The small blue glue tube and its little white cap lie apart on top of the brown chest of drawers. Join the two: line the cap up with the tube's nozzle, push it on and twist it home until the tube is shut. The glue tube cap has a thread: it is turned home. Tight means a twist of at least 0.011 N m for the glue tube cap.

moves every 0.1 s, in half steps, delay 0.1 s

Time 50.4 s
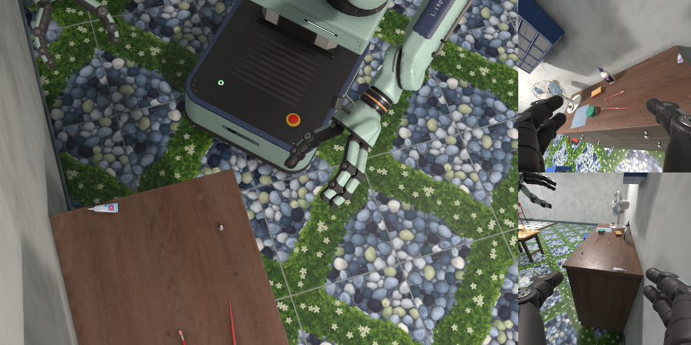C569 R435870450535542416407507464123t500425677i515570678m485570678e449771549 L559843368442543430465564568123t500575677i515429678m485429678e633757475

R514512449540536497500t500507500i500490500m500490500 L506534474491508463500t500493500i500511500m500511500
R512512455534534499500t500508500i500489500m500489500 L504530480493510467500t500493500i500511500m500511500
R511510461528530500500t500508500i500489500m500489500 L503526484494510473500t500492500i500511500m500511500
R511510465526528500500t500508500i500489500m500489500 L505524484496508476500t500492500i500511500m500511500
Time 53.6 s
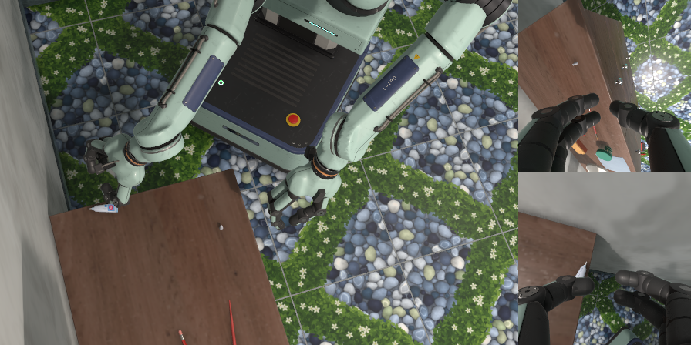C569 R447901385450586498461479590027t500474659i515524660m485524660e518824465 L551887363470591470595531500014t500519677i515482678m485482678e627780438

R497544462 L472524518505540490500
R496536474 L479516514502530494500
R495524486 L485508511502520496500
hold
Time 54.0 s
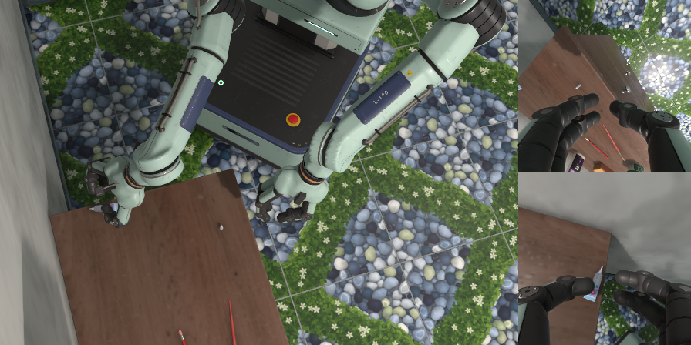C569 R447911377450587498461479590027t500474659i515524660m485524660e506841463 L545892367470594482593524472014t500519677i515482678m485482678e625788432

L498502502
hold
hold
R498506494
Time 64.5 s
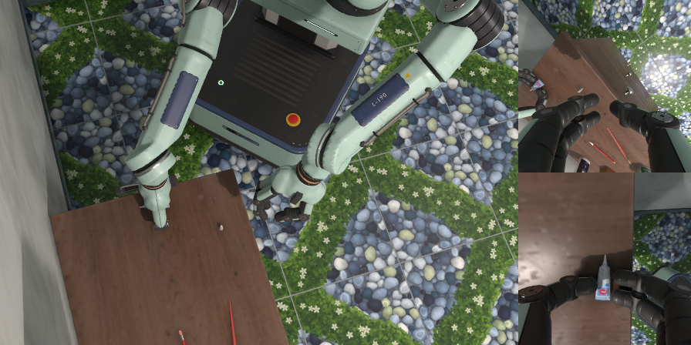C569 R479924380502600499481502598018t500479659i515520660m485519660e504835463 L544893367470594483592524470014t500519677i515482678m485482678e625788432

Rt500499500i500495500m500499500
Ri500495500m500501500
Rt500500499i500500499m500499500
Rt500504498i500499499m500497499
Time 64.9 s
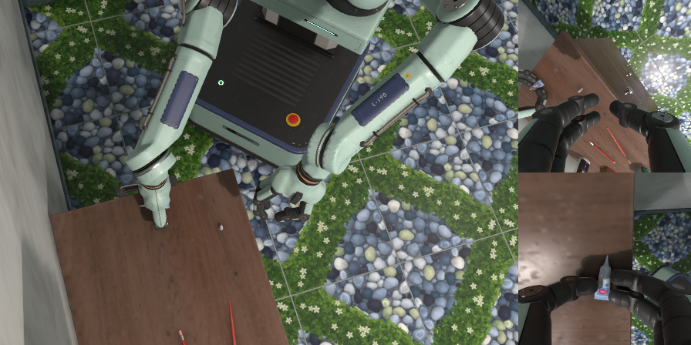C569 R479924380502600499481502598015t500479659i515516660m485517660e504835463 L544893367470594483592524470014t500519677i515482678m485482678e625788432

Ri500500499
Rt500503499i500498499
Rm500497499
hold
hold
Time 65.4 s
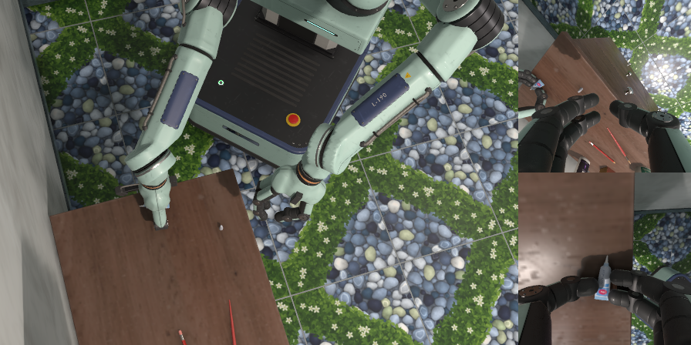C569 R479923380502600499481502598013t500480658i515516659m485516660e504835463 L544893367470594483592524470014t500519677i515482678m485482678e625788432

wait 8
R500500500
R500498500
R500492500500498500500
R500488500500496500500
R500486500498484498500
R500486500494470494500t500504499i500497499m500497498
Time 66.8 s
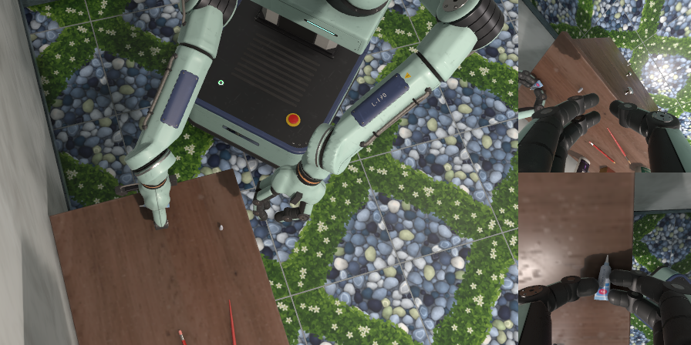C569 R479922380502600499478502598012t500481658i515515659m485515660e504833464 L544893367470594483592524470014t500519677i515482678m485482678e625788432

R498486502493454491500m500496498
R498486502491442489500t500505499i500496499
R498486500487436489500t500505498m500495498
R498486500485434491500t500506497i500495498m500494498
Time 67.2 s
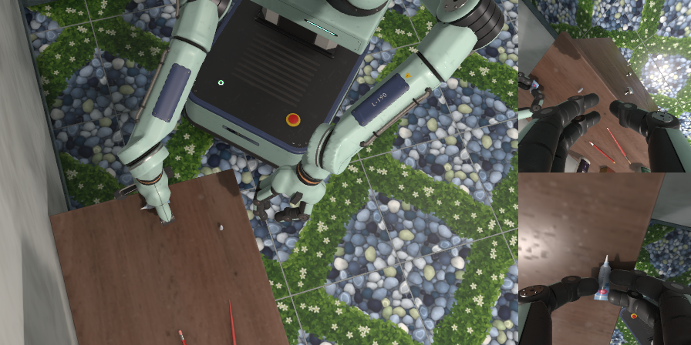C569 R479919380510599495446510583011t500481659i515515660m485515660e500828465 L544893367470594483592524470014t500519677i515482678m485482678e625788432

R500486502485434491500
R500486500483434493500
R498486500481436492500t500507496i500494497m500493496 L494502500
R498486502479436492500 L488504499
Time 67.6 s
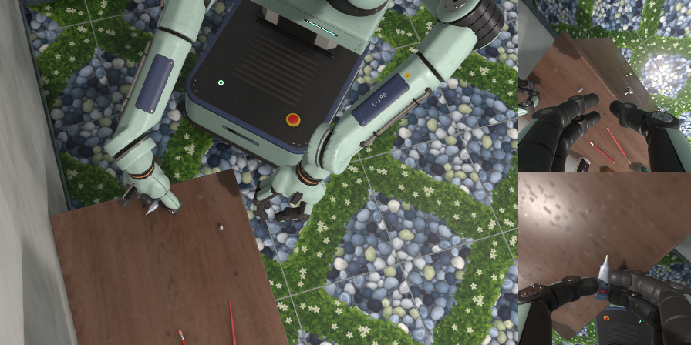C569 R479917380518598491417520553011t500481659i515515660m485515660e495824467 L544893367470594483592524470014t500519677i515482678m485482678e625788432

R498486502478436494500t500508496 L480506498
R500488500476436496500 L474510498
R500486500474436496500t500509495i500493497m500492496 L470512498
R500486500474438496500 L468512499
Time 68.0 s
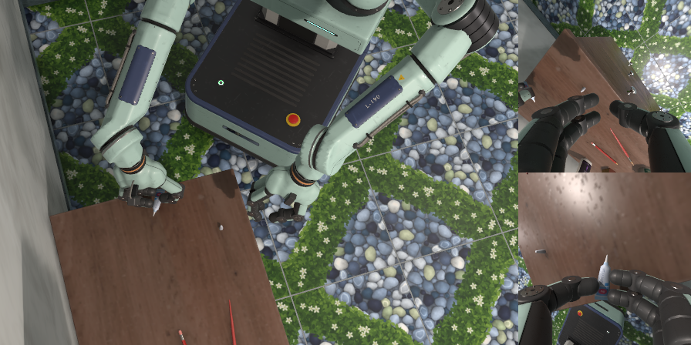C569 R479913380529595485404529500011t500481659i515515660m485515660e486819470 L540895367470594483592524470014t500519677i515482678m485482678e621790429

R500486500472438496500 L468512499
R502488500470438498500 L468512497
R502488498468440497500 L470514498
R502488498466442499500 L470514500
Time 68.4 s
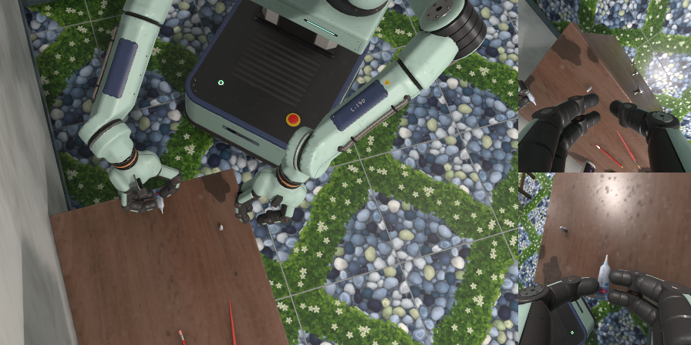C569 R479911380538591481416525452011t500481659i515515660m485515660e478818473 L533897366470594483592524470014t500519677i515482678m485482678e616793427

R504492498466442499500 L470516498
R506492498464442501500 L470516498
R508496497462442501500 L470518498
R506500496462444503500 L472518498
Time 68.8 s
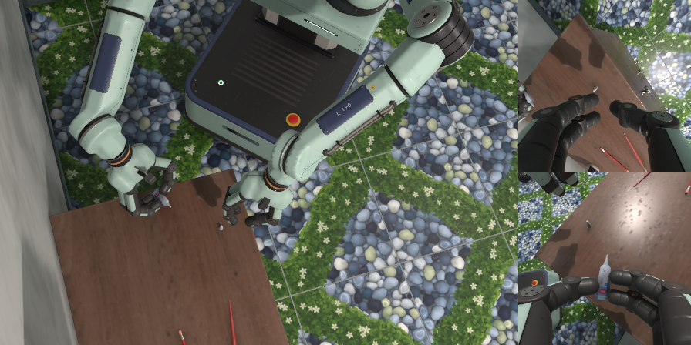C569 R481909379547585476444508417011t500481659i515515660m485515660e471819476 L527901366470594483592524470014t500519677i515482678m485482678e611796425

R504504498460446503500 L472520500
R502504500460446503500 L472520498
R500502502458446503500 L476524498
R498500500456448504500 L478526500
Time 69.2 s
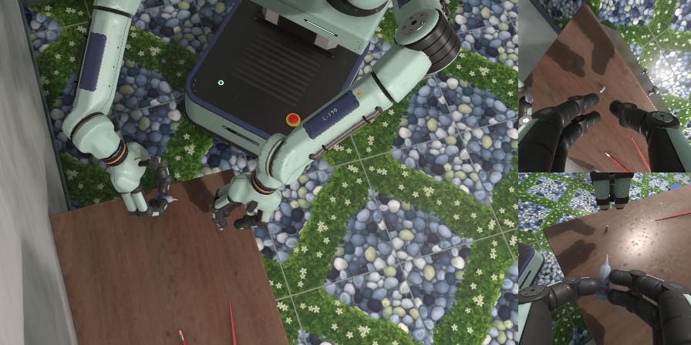C569 R482909379555579473481480404011t500481659i515515660m485515660e464823478 L521905366470594483592524470014t500519677i515482678m485482678e606799423

R498500500456452504500 L484528499
R498500500457456505500 L488526499
R498502502467468505500 L494522500
R500500500480480502500 L496514502
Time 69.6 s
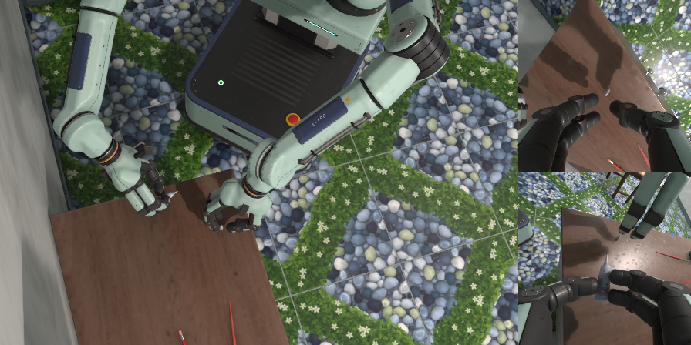C569 R482909378562572469514451414011t500481659i515515660m485515660e457827481 L518911365470594483592524470014t500519677i515482678m485482678e603803421

R502498500490490501500 L500506500
hold
L500500500
hold
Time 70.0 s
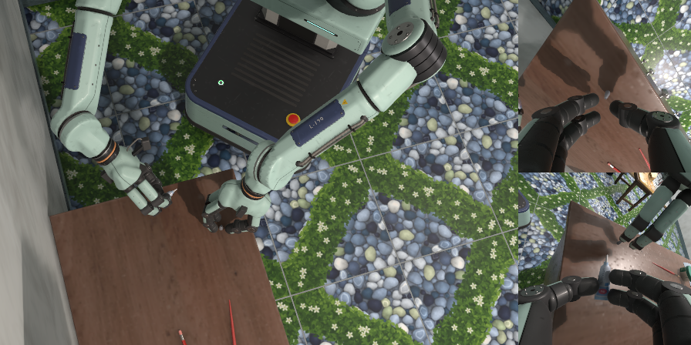C569 R482909378563571468520446418011t500481659i515515660m485515660e457828481 L517912365470594483592524470014t500519677i515482678m485482678e602803421

hold
R500500500500498500500
hold
R500500500500500500500 L498500498
L496502498
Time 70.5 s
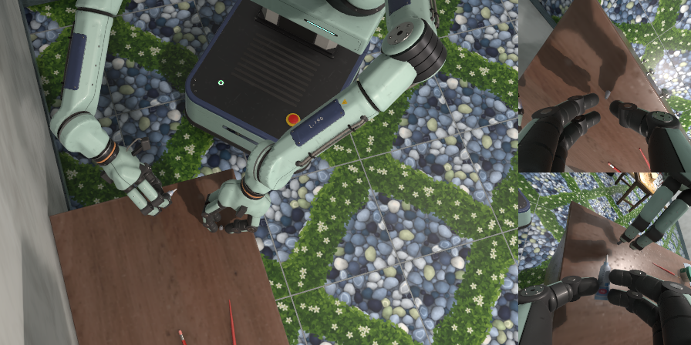C569 R482909378563571469520446418011t500481659i515515660m485515660e457829481 L517912365470594483592524470014t500519677i515482678m485482678e602803421

L494510498
L496520498
L498524498
L500522500
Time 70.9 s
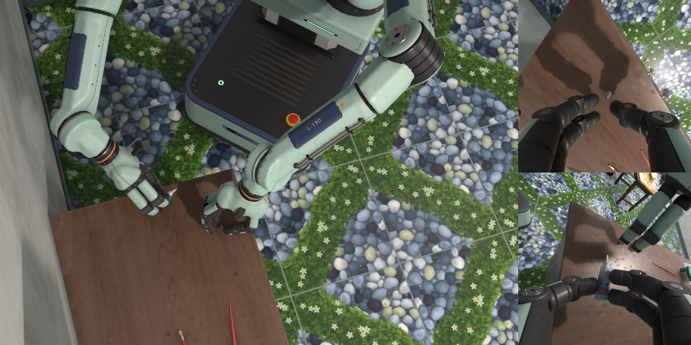C569 R482909378563571469520446418011t500481659i515515660m485515660e457829481 L516915365470594483592524470014t500519677i515482678m485482678e601806420

L500516500
L500512500
hold
hold
